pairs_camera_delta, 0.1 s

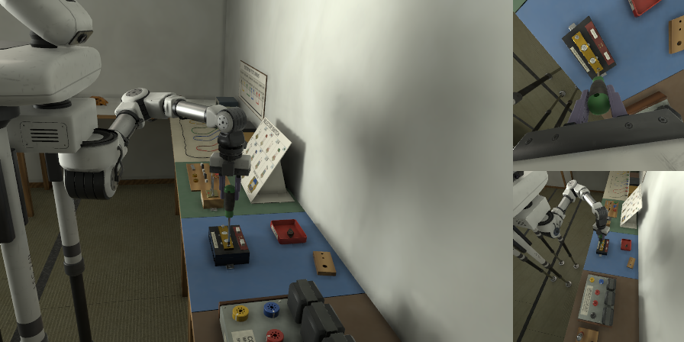R -78 70 1119, -5 93 37, 99 9 -9, 31. Base. Camera 709, 7 -93 -37

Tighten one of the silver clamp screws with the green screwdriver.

position x=-1 y=+3 z=+1 rotation rx=-1.9 ry=+26.3 rz=+11.0 grip=-9 | base forward=+0 left=+0 turn_left=+0.0
